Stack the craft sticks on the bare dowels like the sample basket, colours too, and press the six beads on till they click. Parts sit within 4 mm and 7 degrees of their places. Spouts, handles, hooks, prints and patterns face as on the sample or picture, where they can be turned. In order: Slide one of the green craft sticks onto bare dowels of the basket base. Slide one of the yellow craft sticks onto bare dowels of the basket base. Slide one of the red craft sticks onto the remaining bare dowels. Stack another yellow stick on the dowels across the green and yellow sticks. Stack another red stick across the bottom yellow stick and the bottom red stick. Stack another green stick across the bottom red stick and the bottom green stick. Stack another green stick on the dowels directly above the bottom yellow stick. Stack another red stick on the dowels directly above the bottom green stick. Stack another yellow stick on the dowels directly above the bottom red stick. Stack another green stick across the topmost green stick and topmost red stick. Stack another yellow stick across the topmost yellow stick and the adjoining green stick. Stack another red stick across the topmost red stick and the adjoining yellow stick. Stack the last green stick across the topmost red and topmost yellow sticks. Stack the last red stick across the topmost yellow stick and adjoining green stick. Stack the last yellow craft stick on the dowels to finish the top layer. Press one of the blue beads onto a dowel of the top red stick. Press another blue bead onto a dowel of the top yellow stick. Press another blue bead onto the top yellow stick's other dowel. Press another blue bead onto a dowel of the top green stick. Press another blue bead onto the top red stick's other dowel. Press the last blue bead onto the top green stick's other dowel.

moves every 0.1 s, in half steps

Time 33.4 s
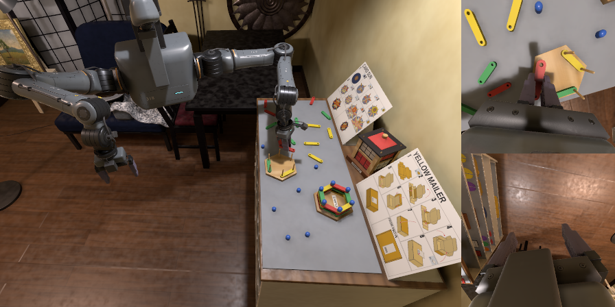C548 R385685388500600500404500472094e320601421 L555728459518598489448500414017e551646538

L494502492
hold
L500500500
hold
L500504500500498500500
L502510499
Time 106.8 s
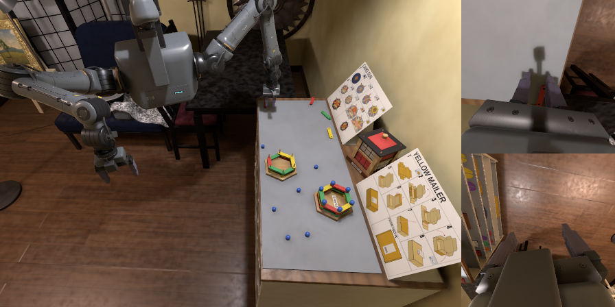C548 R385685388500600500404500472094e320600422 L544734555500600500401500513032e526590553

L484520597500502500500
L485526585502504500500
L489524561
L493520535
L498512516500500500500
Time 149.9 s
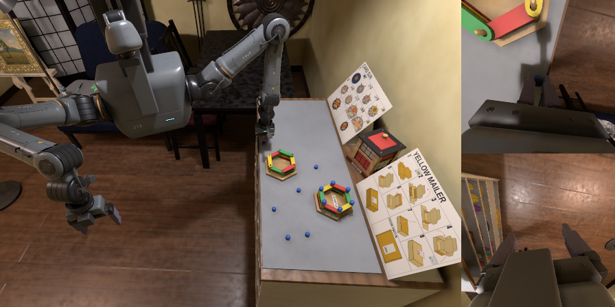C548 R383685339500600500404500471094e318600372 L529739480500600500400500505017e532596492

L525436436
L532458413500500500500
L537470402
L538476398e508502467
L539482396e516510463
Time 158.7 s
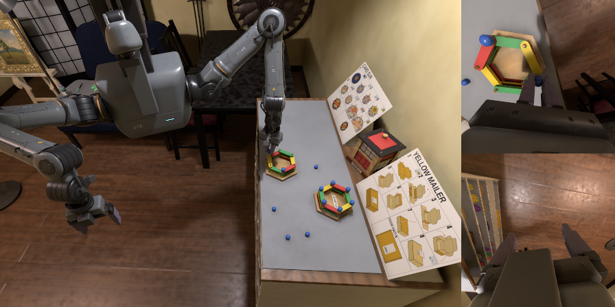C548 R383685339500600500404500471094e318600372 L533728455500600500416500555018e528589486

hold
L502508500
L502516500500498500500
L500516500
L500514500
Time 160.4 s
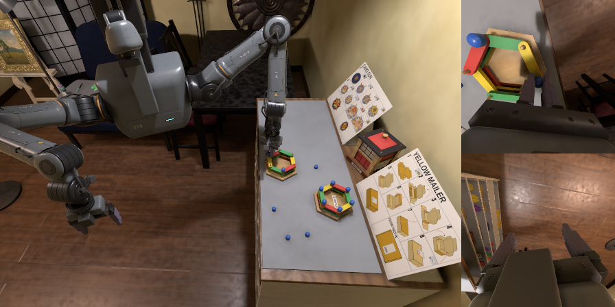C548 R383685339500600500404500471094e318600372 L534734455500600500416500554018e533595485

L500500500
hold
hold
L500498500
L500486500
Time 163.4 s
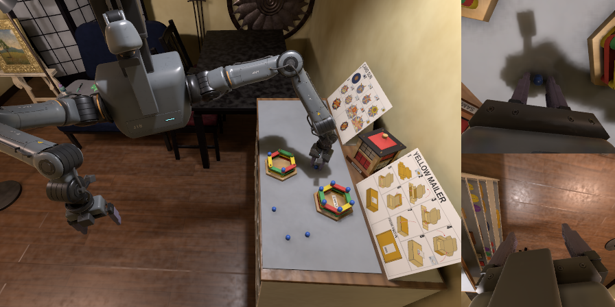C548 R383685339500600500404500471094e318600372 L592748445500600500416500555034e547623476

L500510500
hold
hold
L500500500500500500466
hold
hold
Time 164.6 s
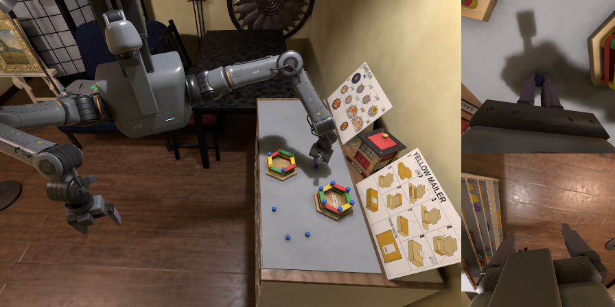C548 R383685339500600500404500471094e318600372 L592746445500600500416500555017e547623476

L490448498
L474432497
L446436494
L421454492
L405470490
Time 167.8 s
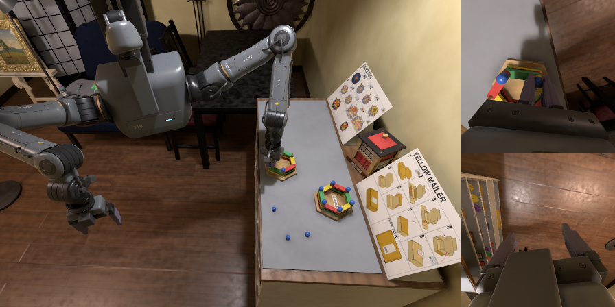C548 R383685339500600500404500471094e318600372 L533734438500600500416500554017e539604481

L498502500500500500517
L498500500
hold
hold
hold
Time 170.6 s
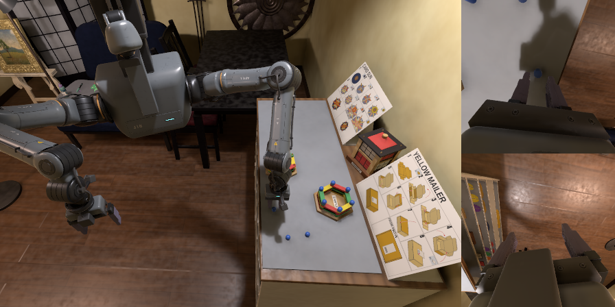C548 R383685339500600500404500471094e318600372 L533740387500600500400500505034e536615438

hold
hold
hold
L500508500
L500518500
L500530498499500498500
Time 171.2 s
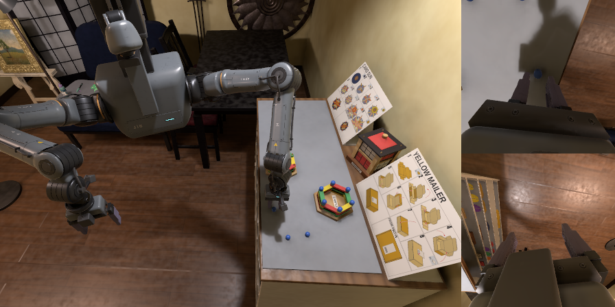C548 R383685339500600500404500471094e318600372 L533742387500600500400500505034e536616438

L500534498
L500528500
L500518498
L500510498
hold
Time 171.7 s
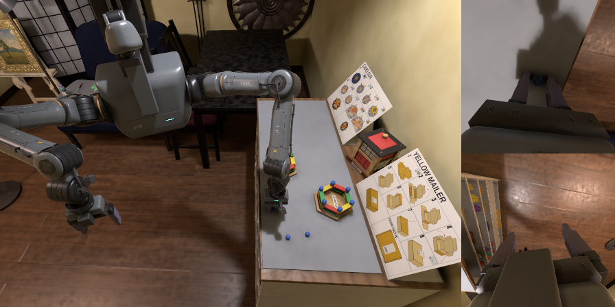C548 R383685339500600500404500471094e318600372 L533748387501600500400501505034e536620435

hold
L500500502500500500466
hold
hold
hold
hold
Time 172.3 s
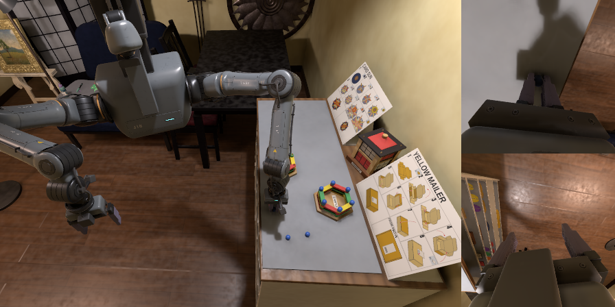C548 R383685339500600500404500471094e318600372 L533748387501600500400501505018e536620435

hold
L500498500
L500484500
L502468500500496500500
L506448510500484500500
L511434523500472500500
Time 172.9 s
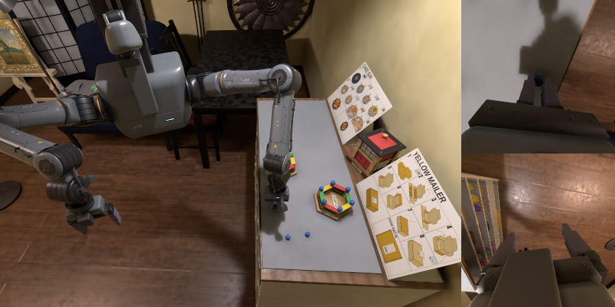C548 R383685339500600500404500471094e318600372 L533741388501600499400501500018e536616439

L521442549502466500500
L531460572502462500500
L537476588500462500500
L539482597500462500500
L539486597502462500500
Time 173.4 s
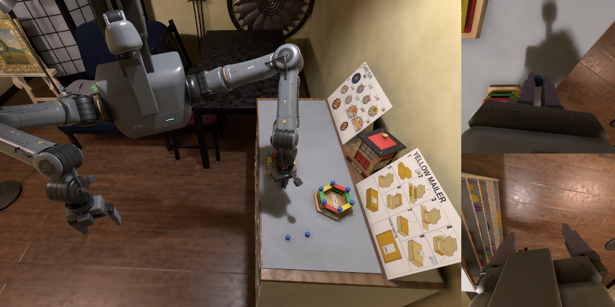C548 R383685339500600500404500471094e318600372 L542731407501600499406500465018e543613465

L538486594502464500500e506508605
L539486597500464500500e488480588
L541486599500462500500e477464575
L541488599502462500500
L541492599502462500500
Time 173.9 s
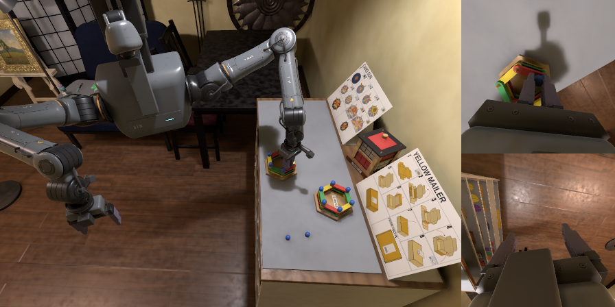C548 R383685339500600500404500471094e318600372 L553727434500600500424500435018e540608489

L539498597500464500500
L537504590500466500500
L528508569500474500500
L520506544500484500500
L509504521502492499500
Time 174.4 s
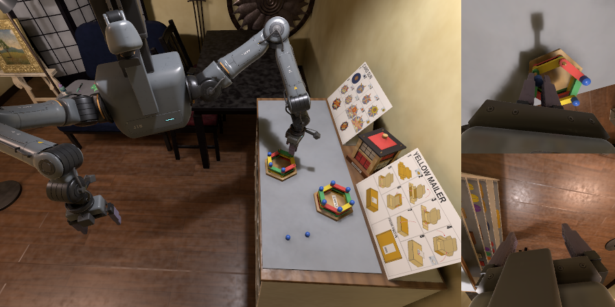C548 R383685339500600500404500471094e318600372 L562728454499600499445499417018e535602498

hold
L500500500500500500500
hold
hold
L500508498
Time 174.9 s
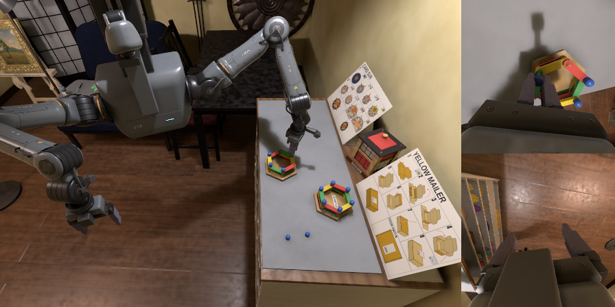C548 R383685339500600500404500471094e318600372 L562728455500600500446500416018e535602498

L499514496
L499516498
L500516500
L500516500
L500516500
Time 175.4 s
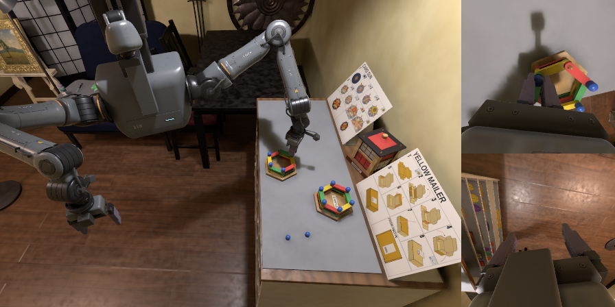C548 R383685339500600500404500471094e318600372 L562732455500600500446500416018e537606498

L500518500
L500518500
L500520500
L500526500
hold
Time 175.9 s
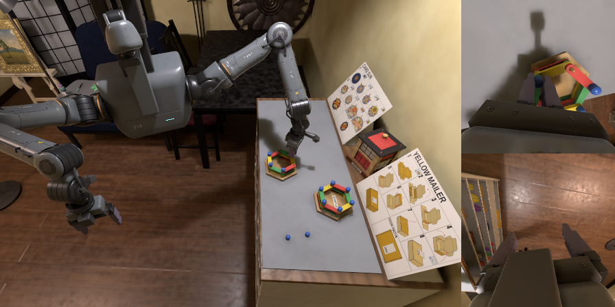C548 R383685339500600500404500471094e318600372 L562734454500600500446500416019e538608497

hold
hold
L498508501
L498502501500500500516
L498500501
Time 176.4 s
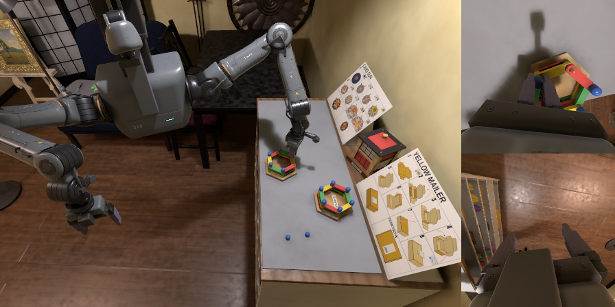C548 R383685339500600500404500471094e318600372 L562735454500600500446500416018e538608497

hold
hold
L500496500
L500484500
L501470496500502498500
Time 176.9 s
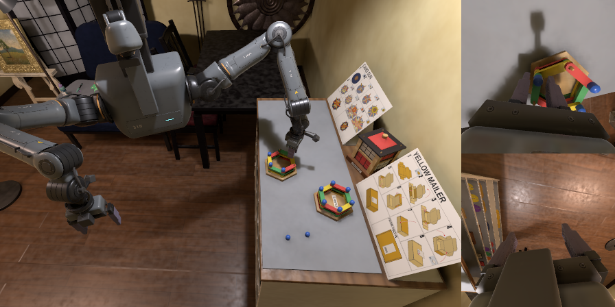C548 R383684339500600500404500471094e318600372 L562732455500600500446500416034e537606498

L498460477497512495500
L493458453494524492500
L490476425494530492500
L485498403494530492500
L482510392492528492500
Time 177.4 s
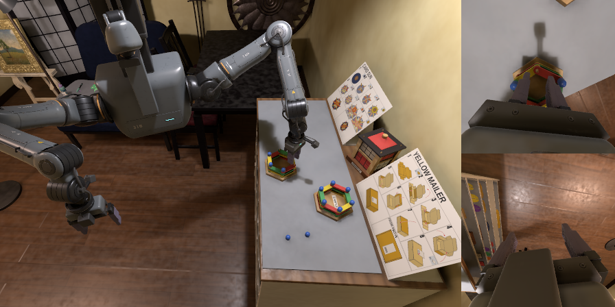C548 R383685339500600500404500471094e318600372 L559726436506600494427500431034e537605495

L482512392490530491500e532546463
L483510395489530493500e530552462
L481510394489528493500e529556460
L481510394489528493500e524552453
L483508395489528495500e515528440
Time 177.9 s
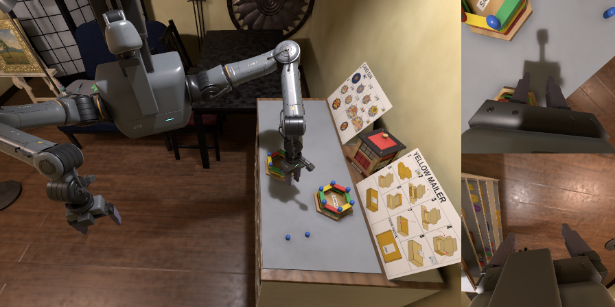C548 R383685339500600500404500471094e318600372 L554729407510598482411500454034e545619483

L484506393489528495500e505502423
L480508392489530495500
L479510389488530497500
L478508391486530497500
L478508391486530497500
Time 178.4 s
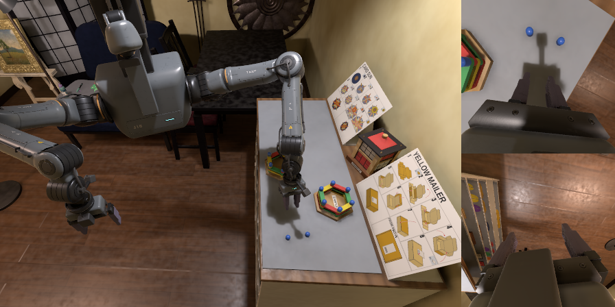C548 R383685339500600500404500471094e318600372 L548732378506595470402500480034e544618460

L478512391488530499500
L479518398488530499500
L482524409488528499500
L488524433490520499500
L492518459494512500500
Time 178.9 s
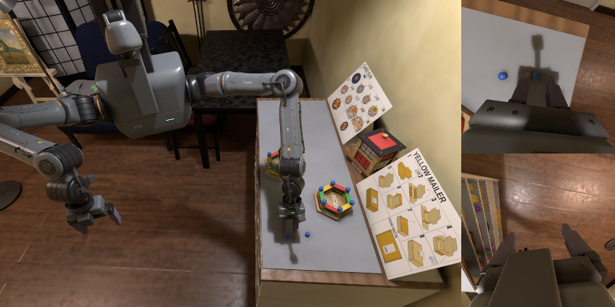C548 R383685339500600500404500471094e318600372 L543738354499592461400500503034e539623439

L497510481496506501500
hold
hold
L502508500
L502518500
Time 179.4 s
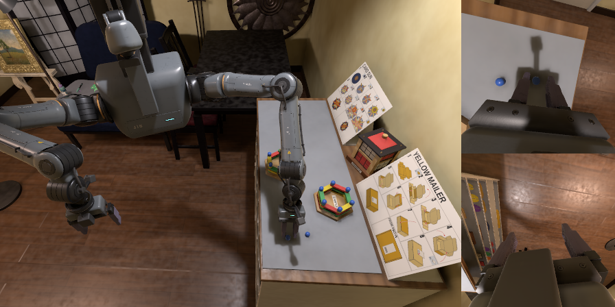C548 R383685339500600500404500471094e318600372 L543740353498591459400500505034e539625437

L502528500
L504532499500502498500e483500469
L504528499e474492456
L500518498498500500500e476488465
hold
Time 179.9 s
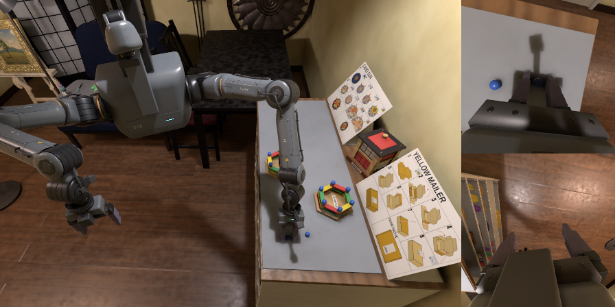C548 R383685339500600500404500471094e318600372 L544747353498591459400500505034e534625430

hold
L500500500
L500500500500500500466
hold
L500500500
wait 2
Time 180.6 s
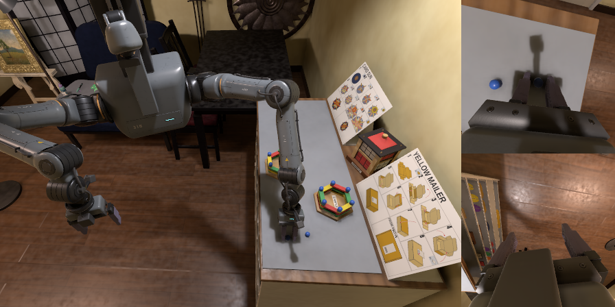C548 R383685339500600500404500471094e318600372 L544747353498591459400500505026e534625429

hold
hold
hold
L500492500
L500480500
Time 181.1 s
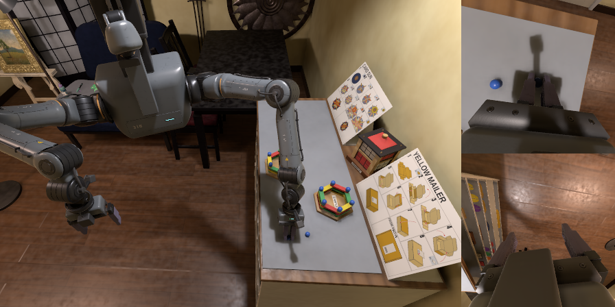C548 R383685339500600500404500471094e318600372 L544746353498591459400500505017e534625430

L502458507500504500500e511478530
L503434519500512500500e518462552
L509434546502516500500e519456565
L516454576502516500500e520460577
L519474596500518500500
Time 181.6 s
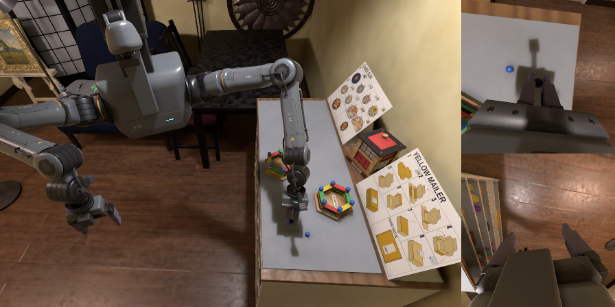C548 R383685339500600500404500471094e318600372 L546732365493591460402501517017e538615444

L519484602500518500500
L519486602502516500500
L519488602502516500500
L519490602502516500500
L519490602500516500500e493474568
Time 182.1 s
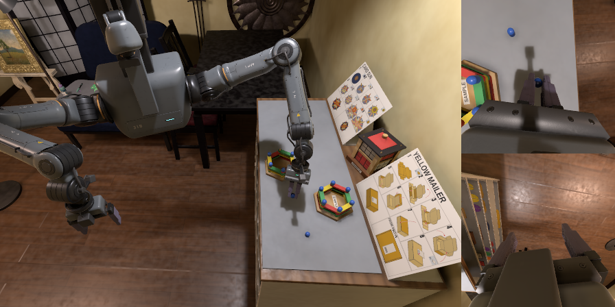C548 R383685339500600500404500471094e318600372 L552728394487591461406500533017e542609469

L521488602500516500500
L521486602502516500500
L521490602502516500500
L521494602500516500500
L519500602500516502500
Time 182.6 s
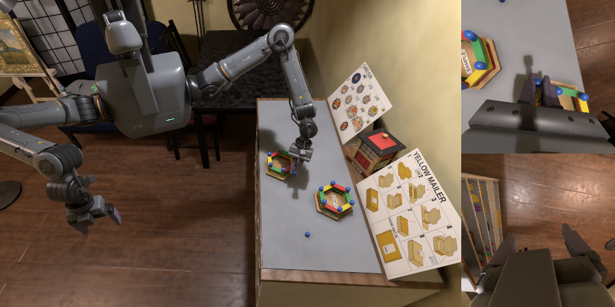C548 R383685339500600500404500471094e318600372 L558725422481591464412501547017e537601482

L519506598501516502500
L515508578502512500500
L511506552500508498500
L507504529
hold
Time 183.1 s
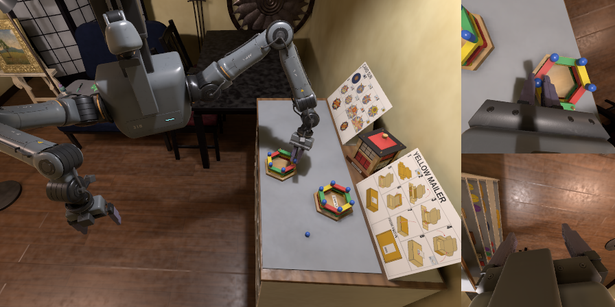C548 R383685339500600500404500471094e318600372 L561727437478591466416500554017e536599486

hold
hold
hold
L500508498500502502500
L500516498
L499516498
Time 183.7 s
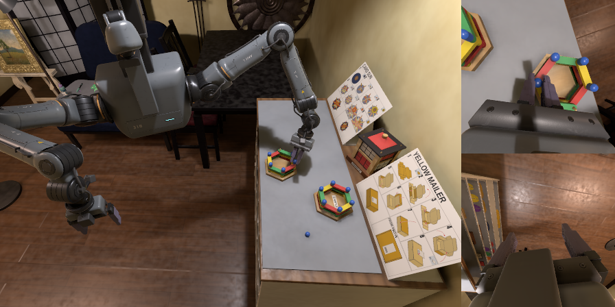C548 R383685339500600500404500471094e318600372 L561728437477591466416500555017e537601486

L500514498
L502516500
L500518500
L498518500
L500518500
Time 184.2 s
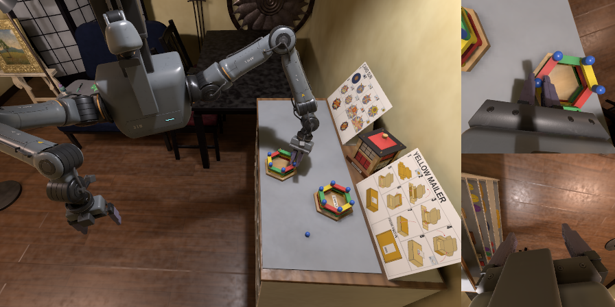C548 R383685339500600500404500471094e318600372 L561732437477591466416500555017e539604486

L500522500
L500528502
hold
hold
hold
L498510500
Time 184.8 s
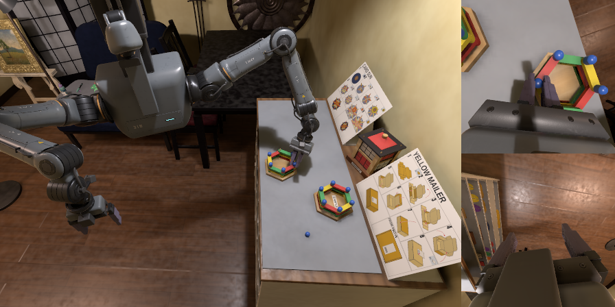C548 R383685339500600500404500471094e318600372 L561733437476591465417499555017e539605486

L498502500502498499517
L500500500
hold
hold
hold
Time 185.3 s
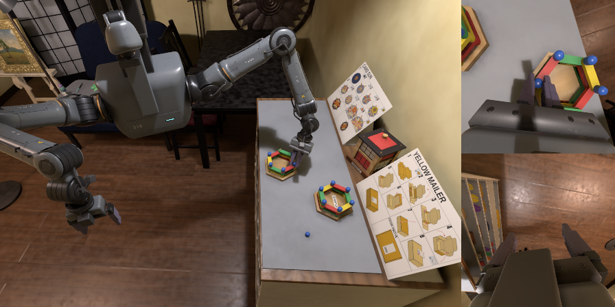C548 R383685339500600500404500471094e318600372 L561733437477591466416500555025e539605486

hold
L500498500
L500486500
L500472500500498498500
L501464496505488497500
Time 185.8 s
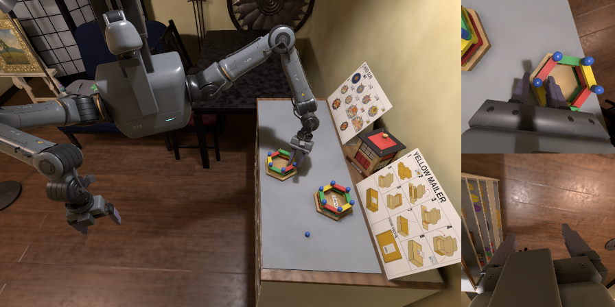C548 R383684339500600500404500471094e318600372 L561730437478591466416500554034e538602486

L503464488509476496500e479464495
L505478472512470495500e487474486
L508494459512468495500e499494481
L509508449512466495500e508508475
L508514444514466495500
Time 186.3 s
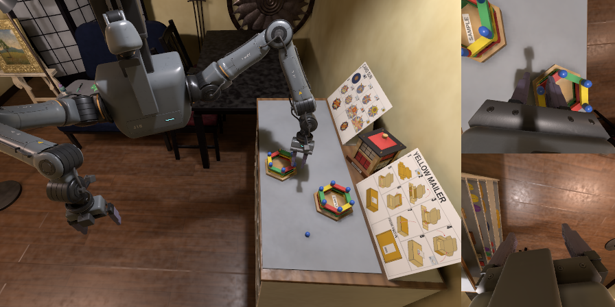C548 R383685339500600500404500471094e318600372 L563726428491595471404500529034e535598482

L507516442513466497500
L507516440513466499500
L507516442513466499500
L507516442513466499500
L508518444515468500500
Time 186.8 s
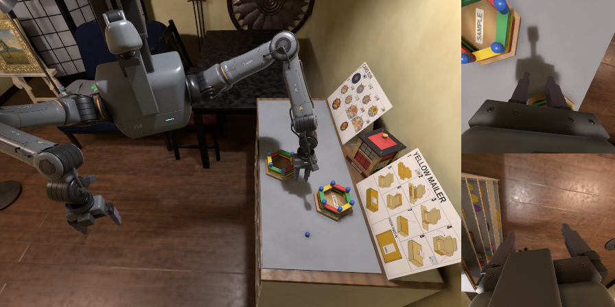C548 R383685339500600500404500471094e318600372 L565731412500598482400499496034e540605470

L508518444514468502500
L506518446512466501500
L503520449512466503500
L503524449512468503500
L502526453512472503500
